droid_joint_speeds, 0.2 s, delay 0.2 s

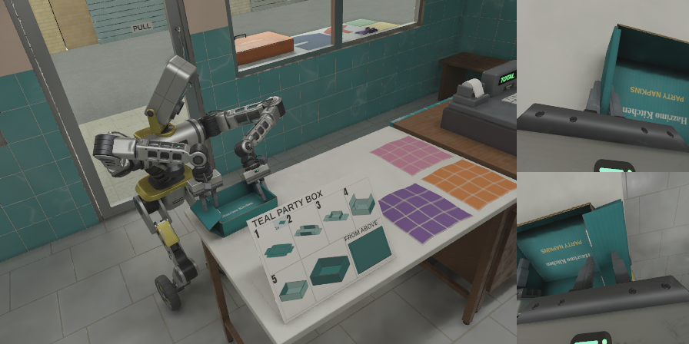R joints 131 16 -124 89 -48 75 63, 450 -65 938, 1 1 -100, -14 -99 -1, 31. L joints 109 49 -109 123 62 -67 74, 481 161 865, 58 -6 -81, -13 -99 -2, 10. Torso joints 269. Base. Camera 1429 -540 1732, -69 49 -54, 63 77 -10

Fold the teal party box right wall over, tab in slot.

[0.00, 0.00, 0.00, 0.00, 0.00, 0.00, 0.00, 0.72, 0.00, 0.00, 0.00, 0.00, 0.00, 0.00, 0.00, 0.92, 0.000, 0.000, 0.000, 0.00]
